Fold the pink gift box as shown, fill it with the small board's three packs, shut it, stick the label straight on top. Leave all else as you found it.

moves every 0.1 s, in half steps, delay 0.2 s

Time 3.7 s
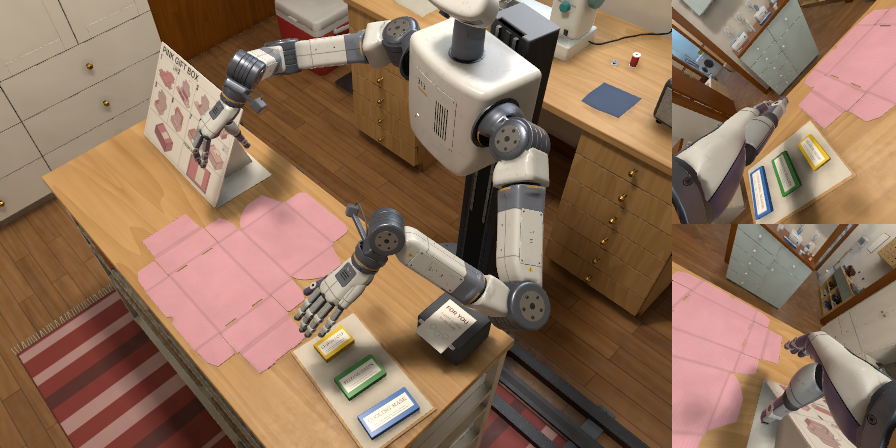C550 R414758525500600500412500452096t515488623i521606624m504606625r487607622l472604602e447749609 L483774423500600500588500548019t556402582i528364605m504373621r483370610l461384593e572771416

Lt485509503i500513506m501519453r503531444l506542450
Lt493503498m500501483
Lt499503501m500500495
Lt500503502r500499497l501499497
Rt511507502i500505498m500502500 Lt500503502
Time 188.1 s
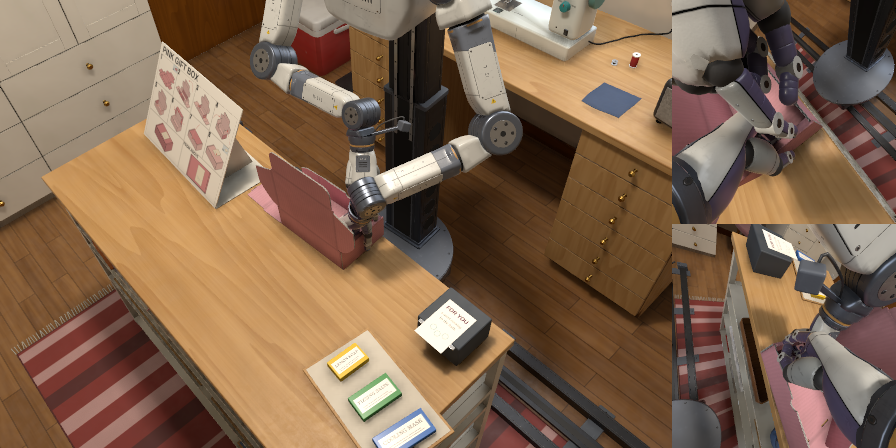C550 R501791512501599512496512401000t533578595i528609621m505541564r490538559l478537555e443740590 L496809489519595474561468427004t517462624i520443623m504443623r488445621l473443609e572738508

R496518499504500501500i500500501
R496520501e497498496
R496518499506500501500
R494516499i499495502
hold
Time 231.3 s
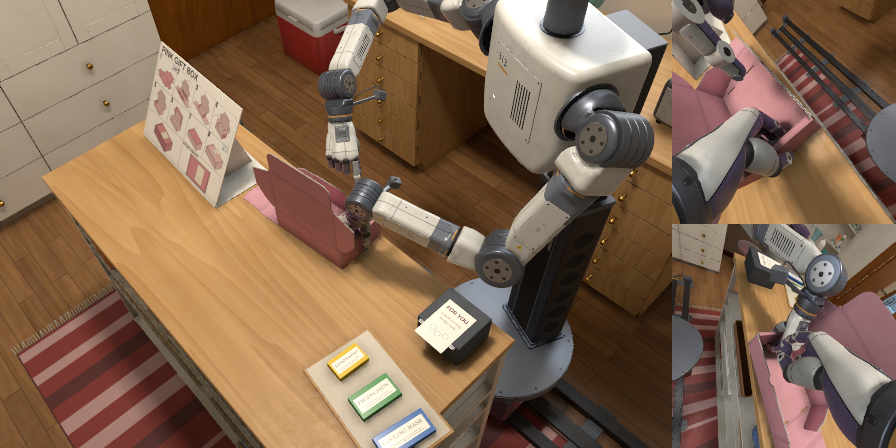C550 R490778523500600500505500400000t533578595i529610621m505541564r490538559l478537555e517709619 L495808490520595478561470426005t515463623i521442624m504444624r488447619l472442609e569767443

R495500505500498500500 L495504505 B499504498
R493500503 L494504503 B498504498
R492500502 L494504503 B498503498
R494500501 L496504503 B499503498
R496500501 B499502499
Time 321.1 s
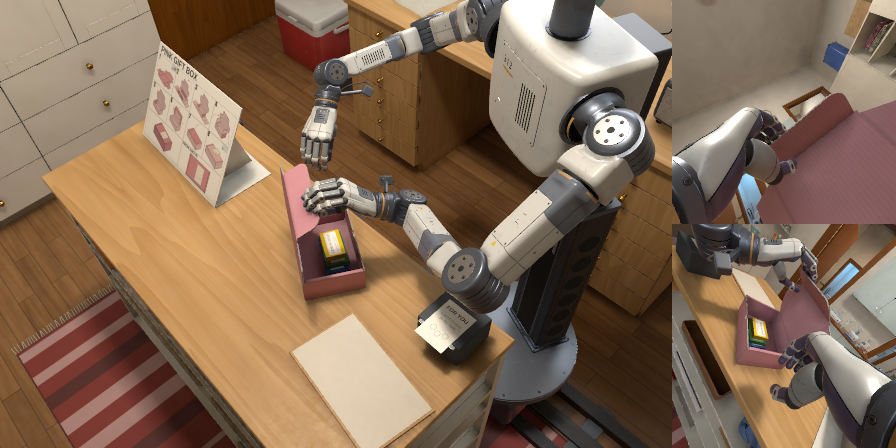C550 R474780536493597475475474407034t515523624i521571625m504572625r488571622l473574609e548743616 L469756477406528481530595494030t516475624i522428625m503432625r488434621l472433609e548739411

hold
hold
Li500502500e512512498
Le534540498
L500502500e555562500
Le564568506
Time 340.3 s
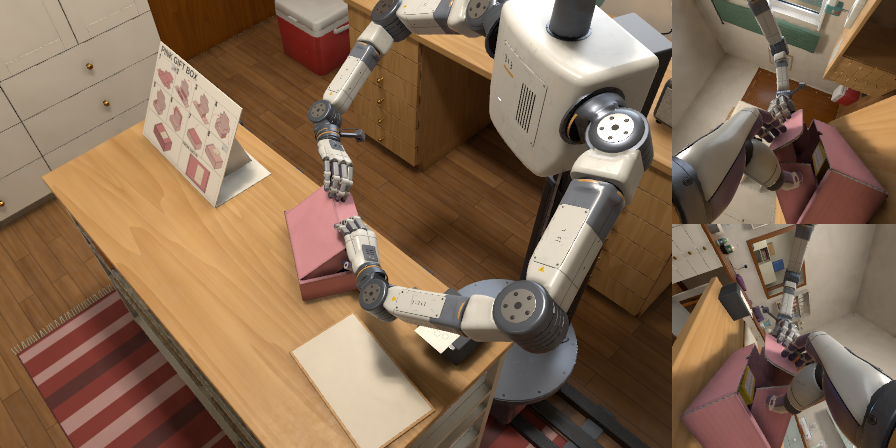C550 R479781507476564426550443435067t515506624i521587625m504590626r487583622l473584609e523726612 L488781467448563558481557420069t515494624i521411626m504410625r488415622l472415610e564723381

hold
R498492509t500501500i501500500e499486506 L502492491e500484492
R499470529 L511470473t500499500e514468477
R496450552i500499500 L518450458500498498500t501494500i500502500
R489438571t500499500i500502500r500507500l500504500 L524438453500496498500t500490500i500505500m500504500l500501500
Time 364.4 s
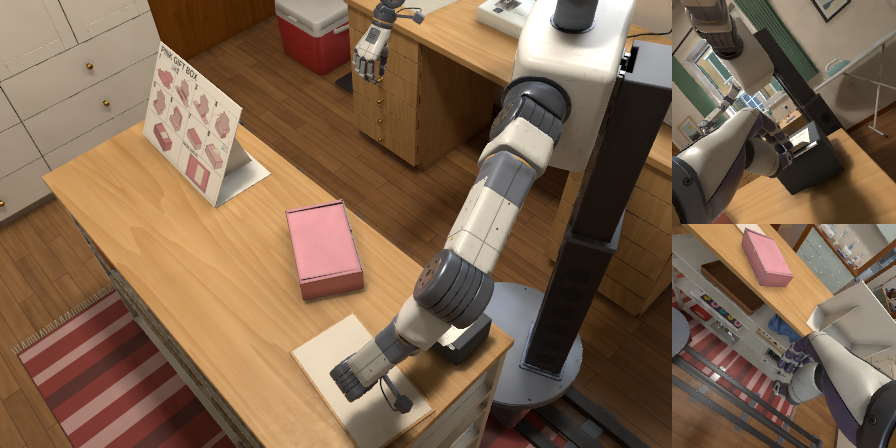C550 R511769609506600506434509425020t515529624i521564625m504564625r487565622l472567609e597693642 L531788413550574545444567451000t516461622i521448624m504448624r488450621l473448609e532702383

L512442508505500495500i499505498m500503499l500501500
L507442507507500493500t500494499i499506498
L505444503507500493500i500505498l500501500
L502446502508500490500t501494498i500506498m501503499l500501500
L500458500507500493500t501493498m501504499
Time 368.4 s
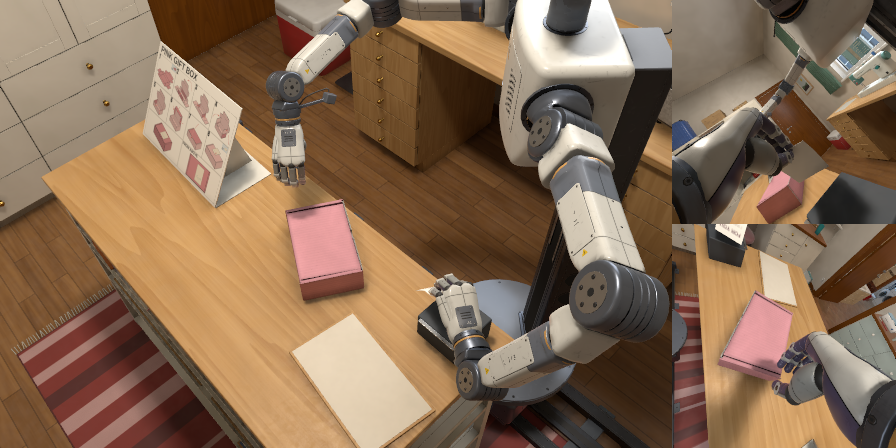C550 R459771513500600509501509400020t515529624i521564625m504564625r487565622l472567609e514700588 L539766426478559578505580440000t515462624i520450625m504450624r488451621l473451609e584686364

R500534492 L451498560505460505500
R502514498 L451498560505460505500
L452500560505460505500
L452500558505460505500
L451500560507460507500
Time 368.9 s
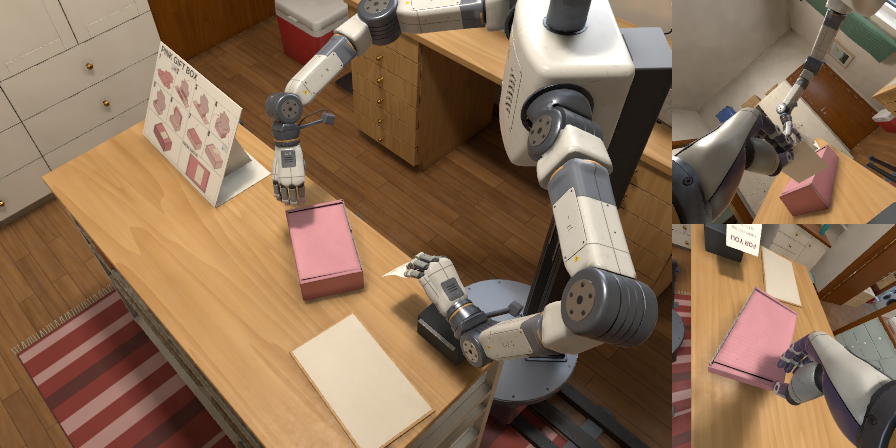C550 R459780508500600509502509400020t515529624i521564625m504564625r487565622l472567609e513706579 L525765441451554568521583449000t515461624i520450625m503450624r488451621l473451609e582691364

L449500561507460507500
L449500561505460505500
L449500561505460505500
L451498562505460505500
L449498563507460505500e448594538
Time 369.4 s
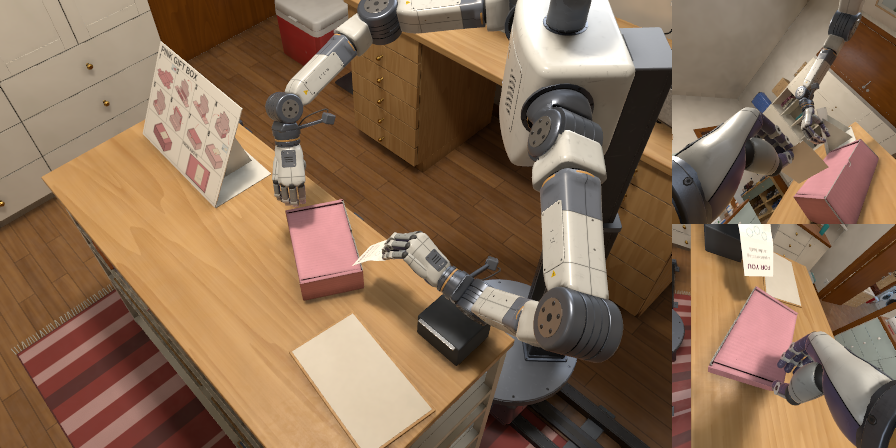C550 R459780508500600509502509400020t515529624i521564625m504564625r487565622l472567609e513706579 L512765455428548550533587463000t515461624i520450625m503450624r488451621l473451609e575704366

L449500561507460505500
L447500561505460505500
L449500561505460503500
L449498563505460505500
L449500563505460505500t500492498i500507497m501504499
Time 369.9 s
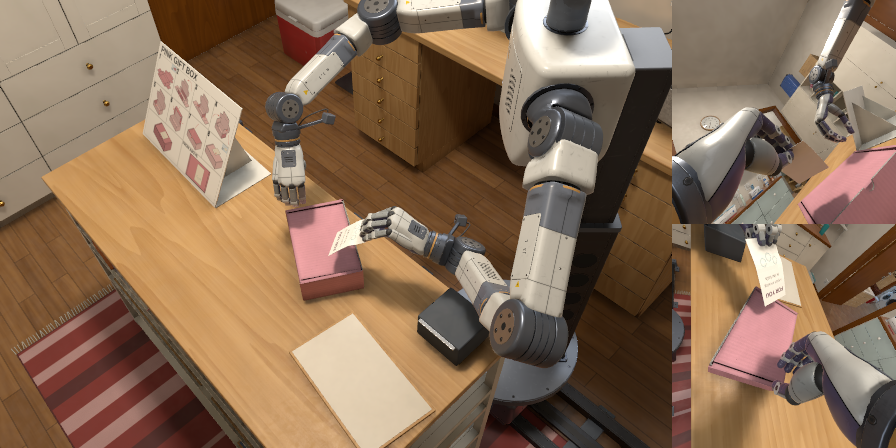C550 R459780508500600509502509400020t515529624i521564625m504564625r487565622l472567609e513706579 L498765469413543525539590480000t515461624i520450625m503450624r488451621l473451609e563728376

L447500561505460505500
L445498562507460505500e457582614
L447498561507462505500
L451500554505466505500
R500500500 L457506543503470504500
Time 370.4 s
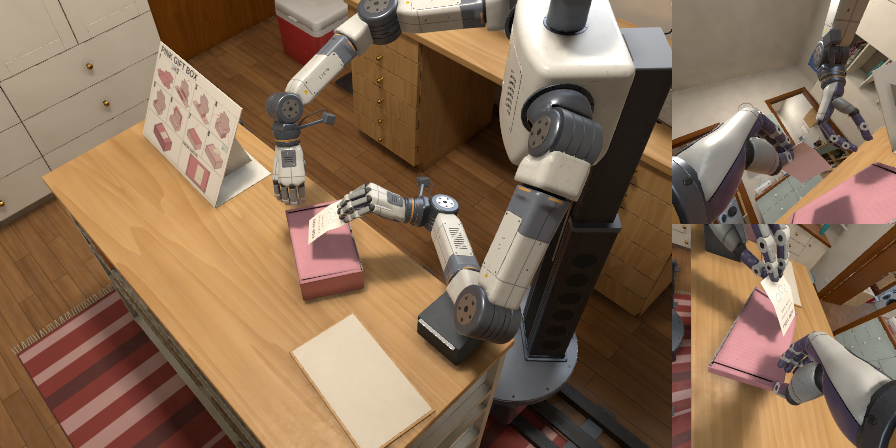C550 R459780508500600509502509400020t515529624i521564625m504564625r487565622l472567609e513706579 L485765483408539496539592499000t515462624i521451625m504450625r488451621l473451609e553752401

L468516523501482504500
L475524507
L485518497500500502500
L494508499
hold
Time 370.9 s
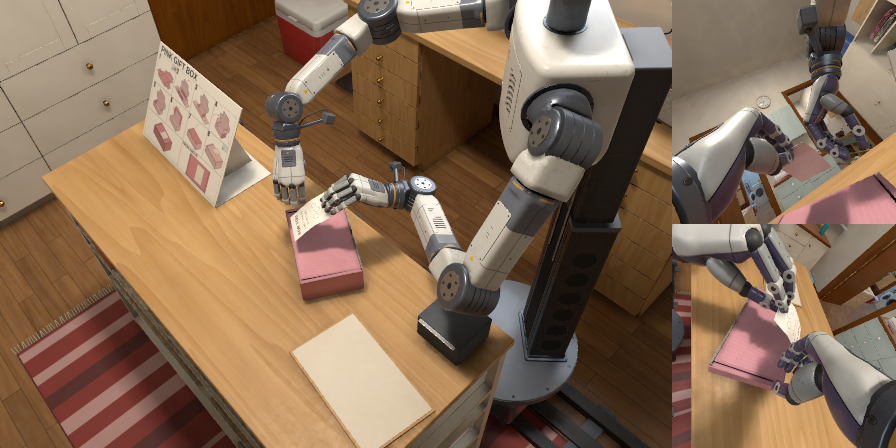C550 R459780508500600509502509400020t515529624i521564625m504564625r487565622l472567609e513706579 L475768490409536481535593507000t515462624i521451625m504450625r488451621l473451609e548761420

hold
hold
R502506502500498500500 L501518504498500502500
R505512503 L501536506499498504500
L507548507e504510520
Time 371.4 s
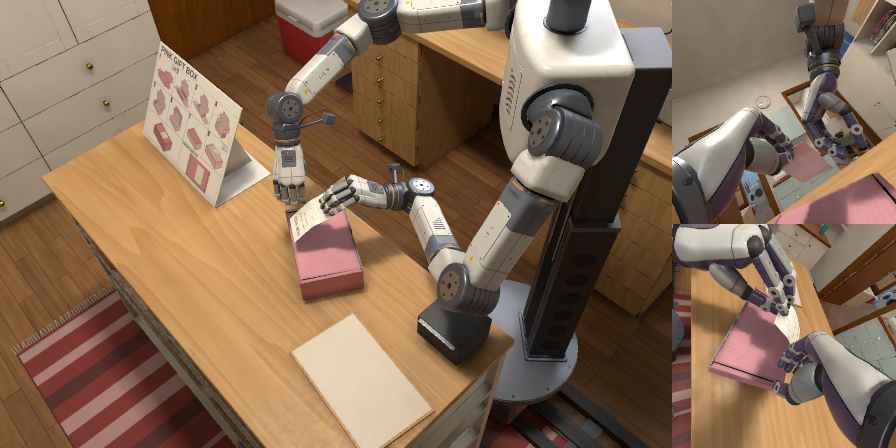C550 R459780508500600509502509400020t515529624i521564625m504564625r487565622l472567609e513706579 L475769490408536482535593507000t515462624i521451625m504450625r488451621l473451609e548761420

R501504504 L511546506
L517544505502500498500
L521542504501500494500
L523540504500500492500
L521538504502500489500
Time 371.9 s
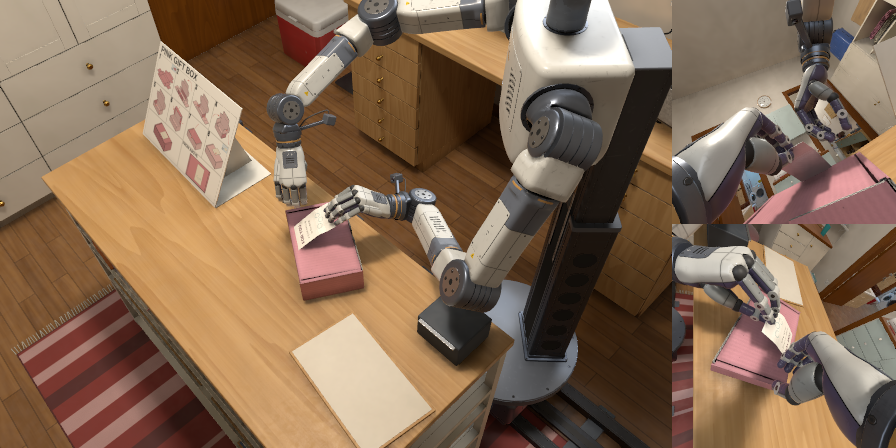C550 R459781509500600509503509400020t515529624i521564625m504564625r487565622l472567609e513707580 L477779492408534481534594507000t515462624i521451625m504450625r488451621l473451609e549763424

L517534505504500489500
L515528503502500487500
L509516502500500492500
L504506499
hold
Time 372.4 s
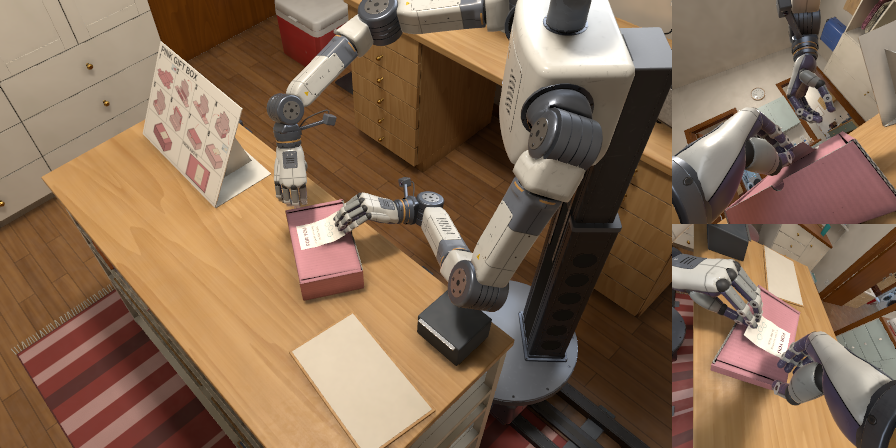C550 R459781509500600509503509400020t515529624i521564625m504564625r487565622l472567609e513707580 L482788493412543481542590508000t515462624i521451625m504450625r488451621l473451609e554766426

hold
Lt501491497m500505497
R504504487
R509510464
R513518440
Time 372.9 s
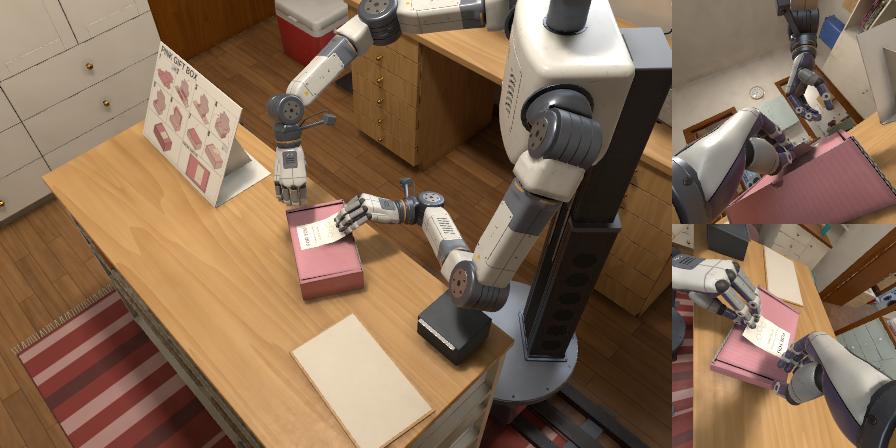C550 R459781509500600509503509400020t515529624i521564625m504564625r487565622l472567609e513707580 L483789493412544481543590509000t515462624i521451625m504450625r488451621l473451609e554766426

R515522430
R516524436
R511522453 L500500500
R507520472
R503520485
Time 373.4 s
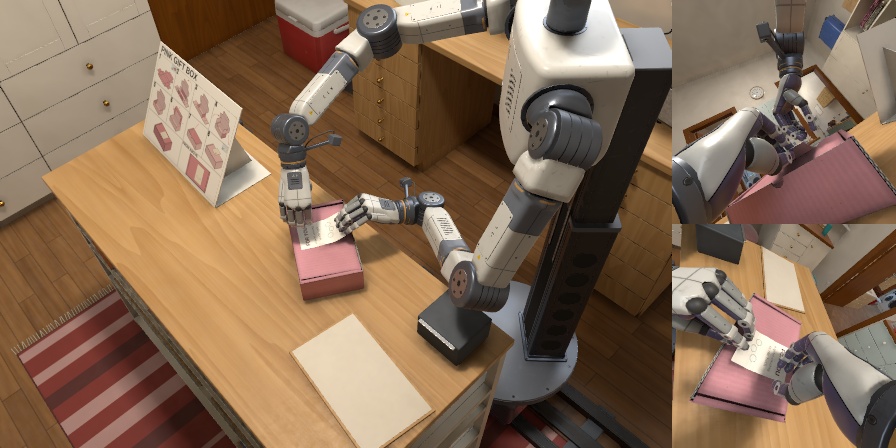C550 R462786495500600509503509400020t515529624i521564625m504564625r487565622l472567609e512710570 L483789493412544481543590509000t516462624i521451625m503451625r488451621l473451609e554766426

R503522493
R500524498
R500524500
R500522500
R500522502
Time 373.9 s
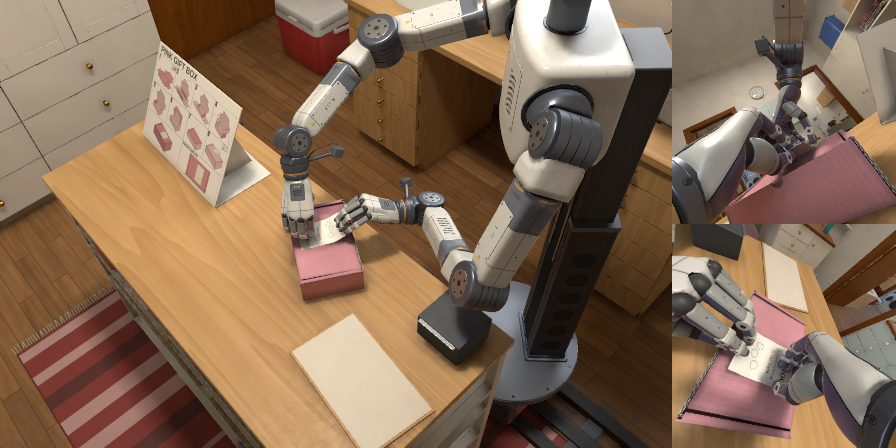C550 R463791491500600509503509400020t515529624i521563625m504564625r487565622l472567609e512713566 L483789493412544481543590509000t515462624i521451625m503451625r488451621l473451609e554766426

Ri501503501
Rm500503502
Ri501505502m500504502
Ri500506503
Ri500507503m499505503 Lt500493498i499505498m501504498
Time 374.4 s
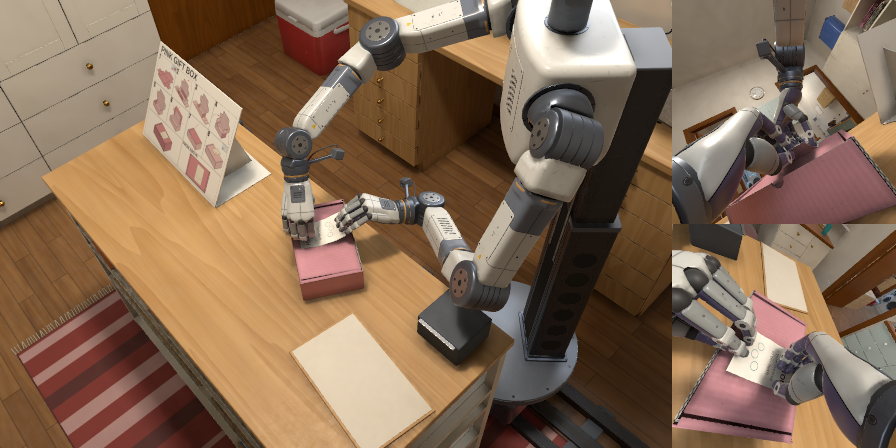C550 R463792491500600508503508400017t515529624i521561624m504562624r487565622l472567609e513714565 L483789493412544481543590509000t516462624i521451625m503451625r488451621l473451609e554766426

Ri500508503m499506503 Lt500498499i500502499m500501499
Lt500501500i500499500m500499500r500499500l500499500
Ri501509502 Lt500503500i500497500m500497500r500496500l500496500
Ri501510502m500506502 Lt500505500i500494501m500495500r500494500l499495500
Lt500509500i500488501m500488501r500493500l499486501
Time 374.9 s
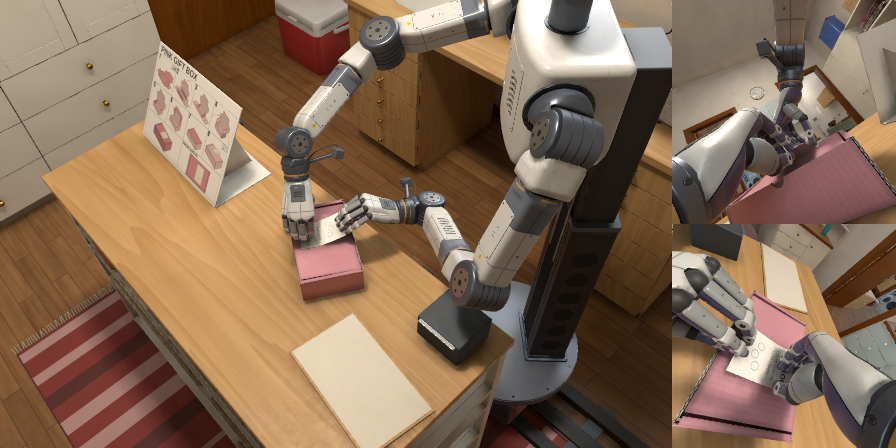C550 R463792491500600508503508400018t515529624i521561625m504563625r487565622l472567609e513714565 L483789493412544481543590509000t515464624i521450625m504450625r488450621l473450609e554766426

Ri501511502m500506503 Lt500508499m500490500r500491500l500490500
Lt499506499i500494500m500494500r500492501l500493500
Ri500511502m499506503 Ll501496499
Ri500511502m499507503 Lt499502500
Ri500512502
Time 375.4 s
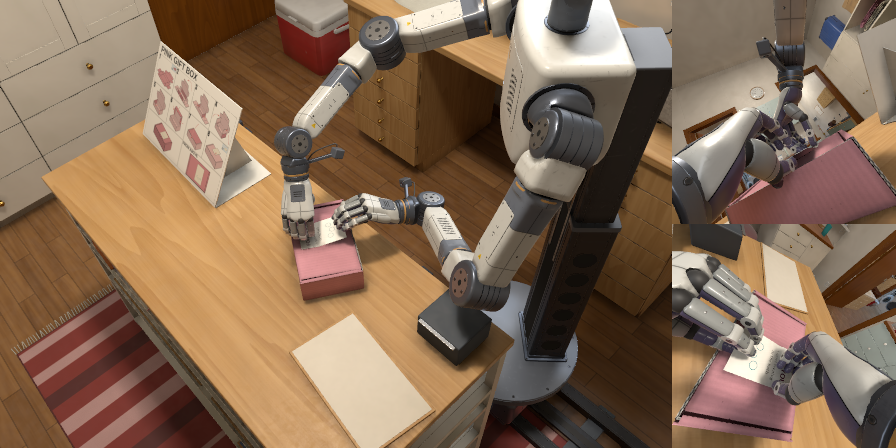C550 R463792491500600508503508400019t515529624i521562625m504563625r487565622l472567609e513714565 L483789493412543481543590509020t515473624i521438626m504438625r488438622l472437610e554766426

L506502501t499501501
Ri501512502 L513502502
L517502503t499499500e502500500
Ri501512503 L521500504
R500520502i500513503m500507504 L523498506t499499499
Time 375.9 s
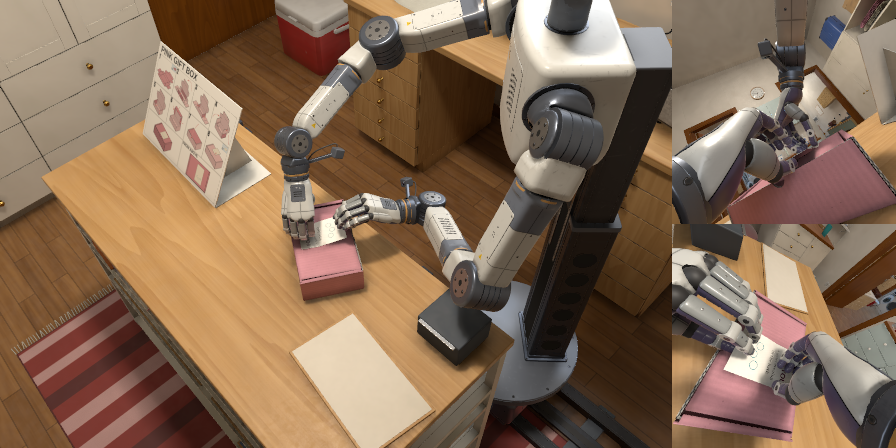C550 R463792491500600508503508400019t515529624i521563625m504564625r487565622l472567609e513714565 L484789493412543481542590509021t515474625i521438625m504438625r488437622l473435609e555766426

Rm500507504 L521498504t500496500
L517498503
L517494503
L520474500t500498500
L519454494
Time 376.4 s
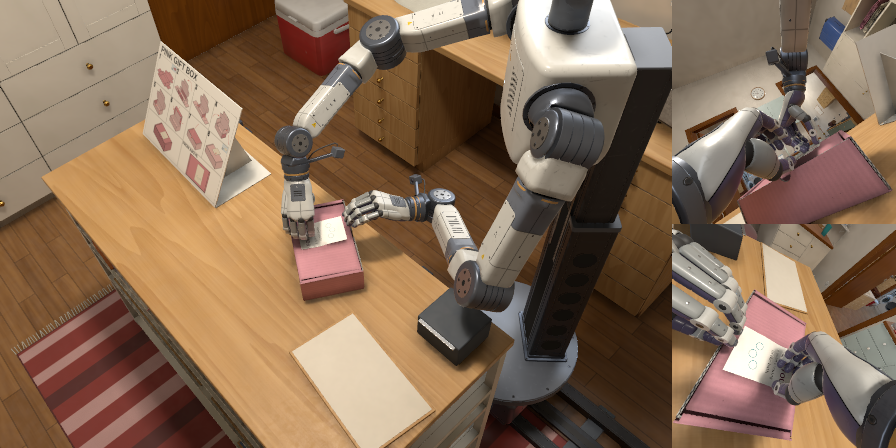C550 R463792491499600508503508400020t515529624i521564626m504564625r487565622l472567609e513714565 L490788494412544481543590509017t515470624i521438625m504438625r488437622l473435609e556767426

L515430483e494488469
L507414470e488480458
L495408452e485470444
L488414439e490466437
L487418433e491460432
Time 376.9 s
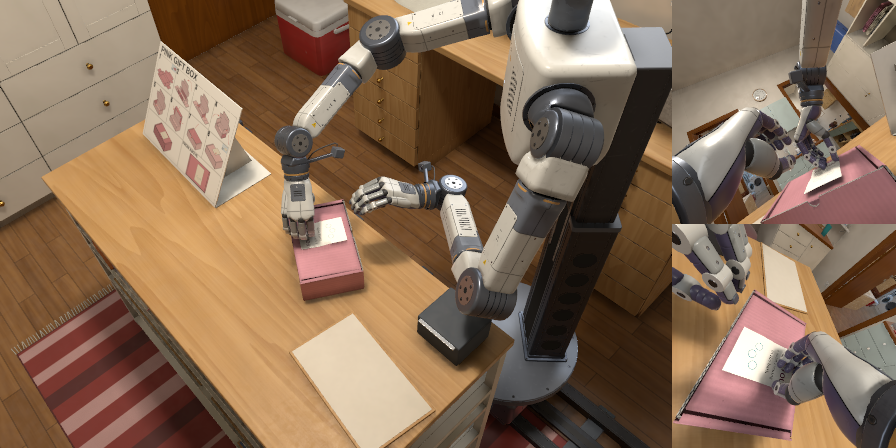C550 R463792491499600508503508400020t515529624i521564626m504564626r487565622l472567609e513714565 L494772491412544482543590509015t515469624i521438625m504438625r488437622l473435609e556765420

Rm500507502 L488428437
L488438447
Ri501511501 L490454461
L492476477
L494492489
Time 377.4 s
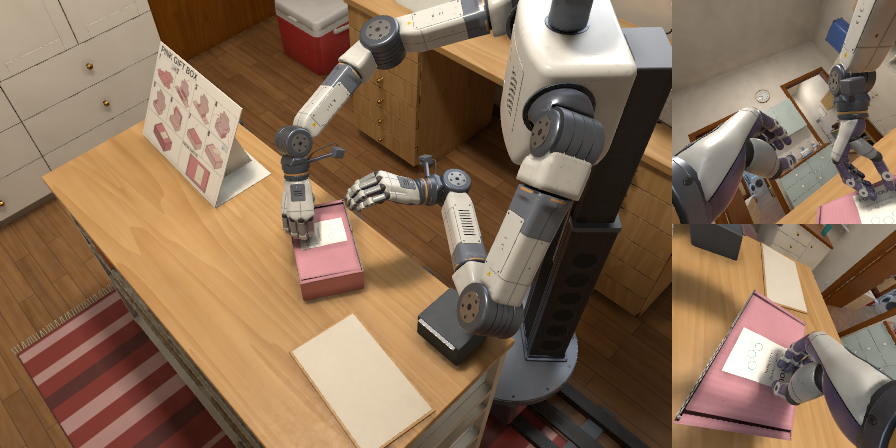C550 R463792491499600508503508400021t515529624i521564626m504565625r487565622l472567609e513714565 L493753476412544482543590509015t515469624i521438625m504438625r488437622l473435609e554756405

hold
Ri500511502m499506503
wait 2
Ri501511503
Rm500506504 L491504498
Ri501510503 L489506496
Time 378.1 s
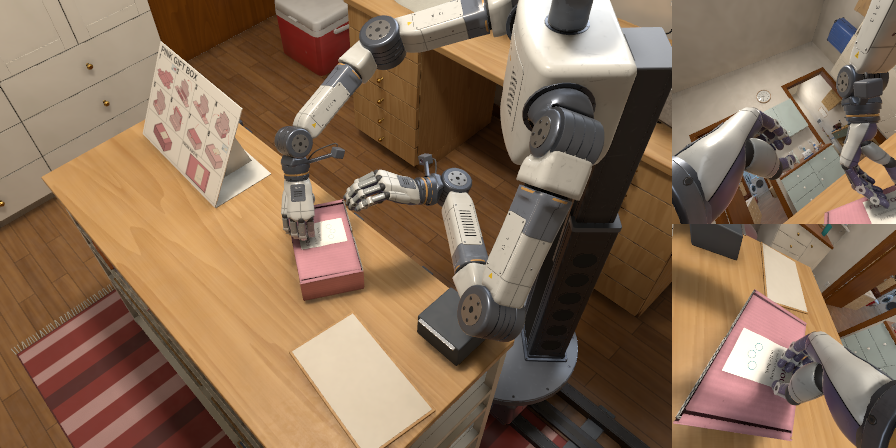C550 R463792491499600508503508400021t515529624i521565625m504565625r487565622l472567609e513714565 L492751474412544481543590509015t515469624i521438625m504438625r488437622l473435609e554754402

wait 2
L496502499
hold
R502520502
R509502502i500511501m499506502
R517482505
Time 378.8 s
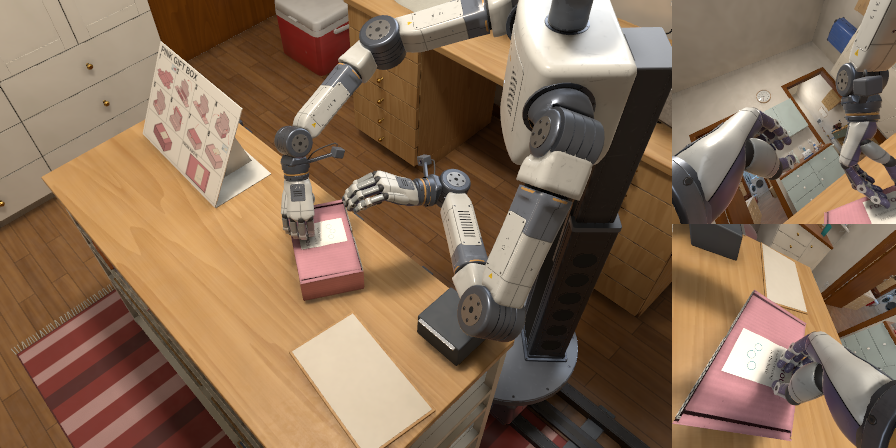C550 R463792491499600507503508400020t515529624i521564626m504564626r487565622l472567609e513714565 L492751474412544481543590509015t515469624i521438625m504438625r488437622l473435609e554754402

R534480508
R547484509i500495499m500498499
R543504510i500491499m501495498
R523514506i500491499
R506524501500500500500
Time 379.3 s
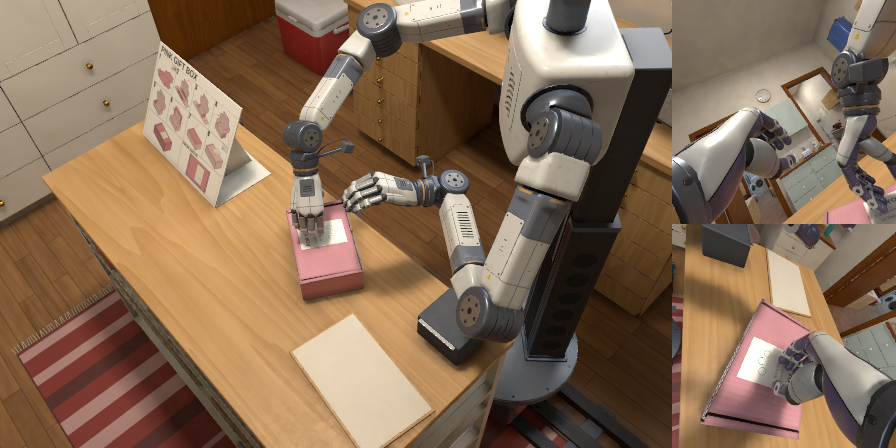C550 R470789493500600509503509400026t515529624i521571626m503568627r487565622l472567609e512710572 L491752474412544481543590509015t515469624i521438625m504438625r488437622l473435609e554754402

R500526500
R500520500
R503510504i500501500
R511494506i500502500
R522478508
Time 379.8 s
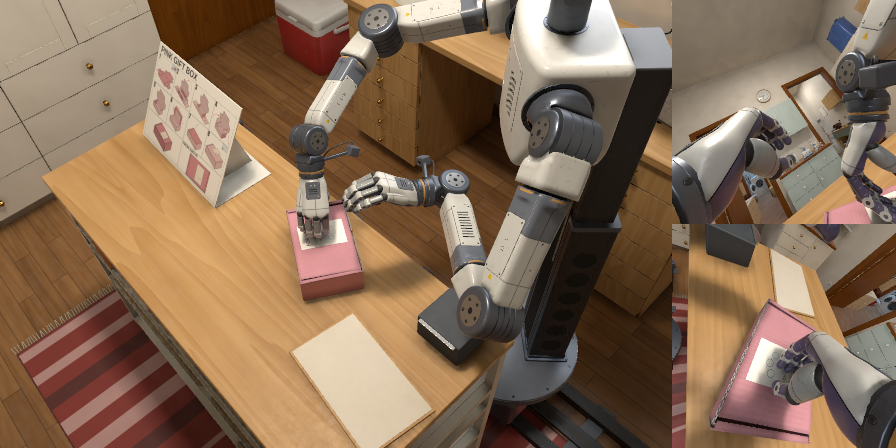C550 R472792493499600508503508400019t515529624i521563625m504564625r487565622l472567609e513711574 L491751474412544481543590509015t515469624i521438625m504438625r488437622l473435609e554754402

R532474508
R542486508
R538506507
R519516502
R504524501
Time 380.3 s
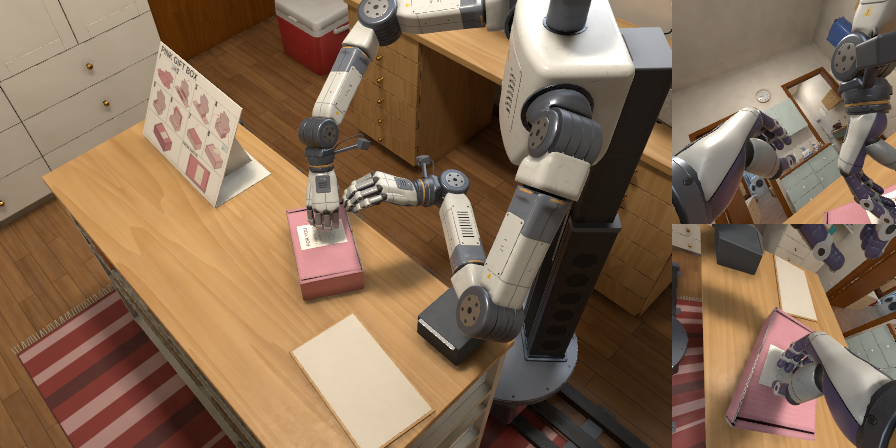C550 R479789495500600509503509400020t515529624i521565625m504565626r487565622l472567609e513707579 L491752474412544481543590509015t515469624i521438625m504438625r488437622l473435609e554754402

R500526500
R500518500
R500506502
R501486504e496484501
R501458504i500501501
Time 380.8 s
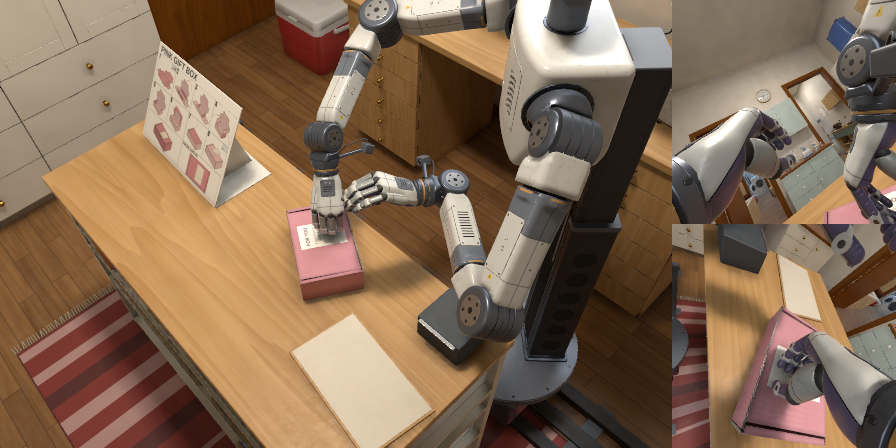C550 R480792495499600508503508400019t515529624i521564625m504563625r487565622l472567609e513708579 L491751474412544481543590509015t515469624i521438625m504438625r488437622l473435609e554754402

R498430511
R499418525
R499420549
R501430567
R499436580
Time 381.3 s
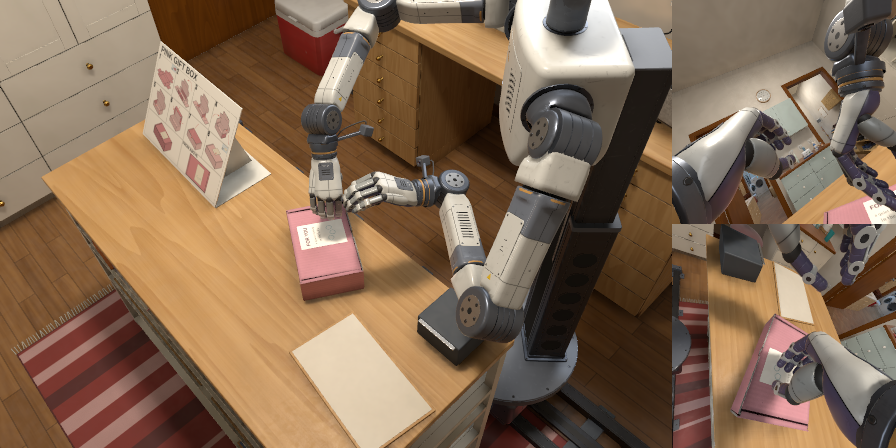C550 R480779498499600509503509400021t515529624i521565626m504565626r487565622l472567609e513700584 L491752474412544481543590509015t515469624i521438625m504438625r488437622l473435609e554754402

R497438582
R497440578
R499444571
R499454559
R498466545
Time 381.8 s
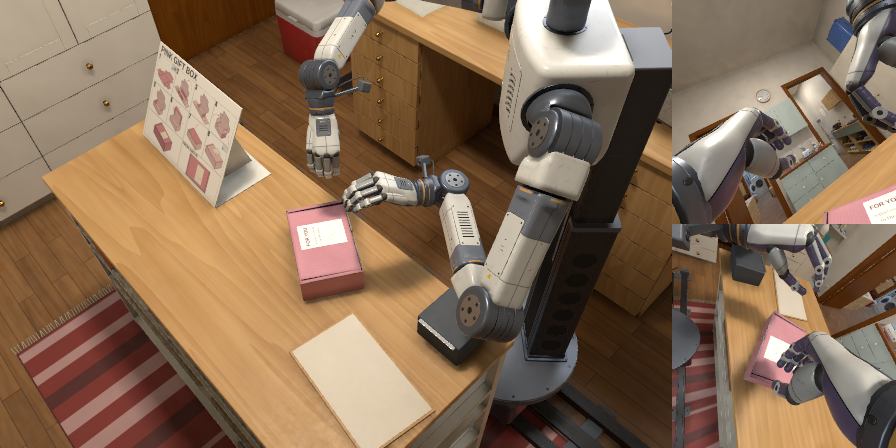C550 R480763518499600509503509400021t515529624i521565626m504565626r487565622l472567609e519690601 L491752474412544481543590509015t515469624i521438625m504438625r488437622l473435609e554754402

R499482527
R500492510
hold
R500500498
hold
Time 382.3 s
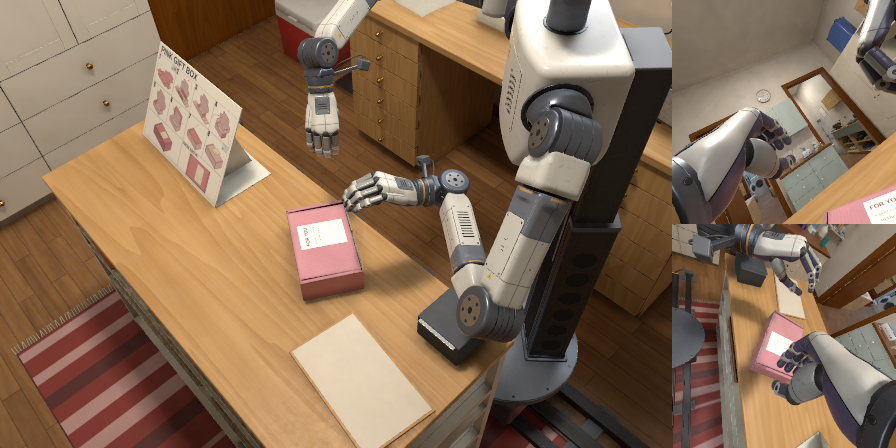C550 R480757526500600509503509400021t515529624i521565626m504565626r487565622l472567609e524687609 L491752474412544481543590509015t515469624i521438625m504438625r488437622l473435609e554754402

hold
hold
R498502500
hold
hold
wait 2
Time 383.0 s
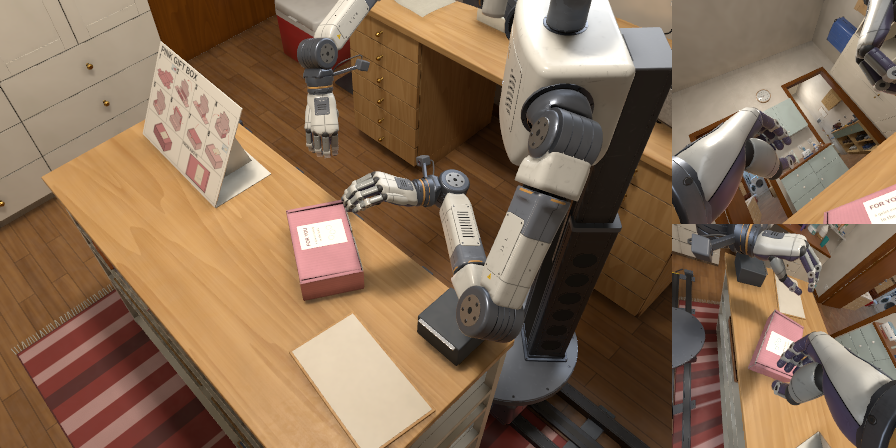C550 R480757526500600509503509400021t515529624i521565626m504565626r487565622l472567609e523687608 L491752474412544481543590509015t515469624i521438625m504438625r488437622l473435609e554754402

hold
hold
hold
hold
hold
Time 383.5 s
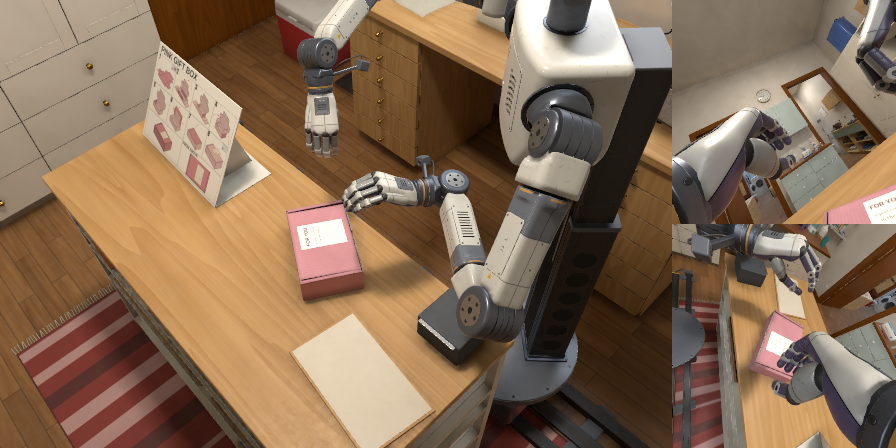C550 R480757526500600509503509400021t515529624i521565626m504565626r487565622l472567609e523687608 L491752474412544481543590509015t515469624i521438625m504438625r488437622l473435609e554754402

done
